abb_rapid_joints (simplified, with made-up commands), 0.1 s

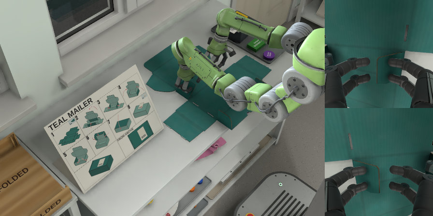R joints -9 19 44 26 48 -105 -49, 604 -55 41, 0 26 -97, -1 97 26, 42, tips 18 -30 131, 18 28 130, -18 28 131, -18 -31 131. L joints -6 22 26 48 53 -116 -44, 603 80 41, 0 -26 -97, 0 97 -26, 33, tips 18 25 131, 18 -24 131, -18 -24 130, -18 27 132. Torso joints 713. Base. Camera -204 1071 1370, 46 -46 -76, -71 -70 0
T_ROB_R: MoveAbsJ [-8.5,18.9,44.5,25.7,47.7,-104.8,-49.3], v10, fine, tool0;
T_ROB_R: g_MoveTo 42.0;
T_ROB_R: Set_thumb [18.5,-30.1,130.6];
T_ROB_R: Set_index [18.4,27.9,130.5];
T_ROB_R: Set_middle [-18.4,27.9,130.6];
T_ROB_R: Set_ring [-18.4,-31.1,131.4];
T_ROB_L: MoveAbsJ [-5.8,22.5,25.7,48.2,53.3,-115.6,-44.4], v10, fine, tool0;
T_ROB_L: g_MoveTo 33.0;
T_ROB_L: Set_thumb [18.5,24.6,130.6];
T_ROB_L: Set_index [18.4,-24.4,130.7];
T_ROB_L: Set_middle [-18.4,-24.4,130.2];
T_ROB_L: Set_ring [-18.4,27.4,131.9];
Set_torso [713.2];
Set_base [0.0,0.0,0.0];

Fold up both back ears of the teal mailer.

T_ROB_R: MoveAbsJ [-8.4,13.3,54.2,28.7,50.8,-115.2,-42.6], v400, fine, tool0;
T_ROB_R: g_MoveTo 55.1;
T_ROB_R: Set_thumb [18.5,-36.1,136.6];
T_ROB_R: Set_index [18.4,37.9,138.5];
T_ROB_R: Set_middle [-18.4,37.9,138.6];
T_ROB_R: Set_ring [-18.4,-40.1,138.4];
T_ROB_L: MoveAbsJ [-3.1,19.1,30.4,54.7,61.5,-128.7,-37.2], v300, fine, tool0;
T_ROB_L: g_MoveTo 33.3;
T_ROB_L: Set_thumb [18.5,24.8,130.4];
T_ROB_L: Set_index [18.4,-25.0,130.5];
T_ROB_L: Set_middle [-18.4,-24.7,130.3];
T_ROB_L: Set_ring [-18.4,25.4,130.9];
Set_torso [714.2];
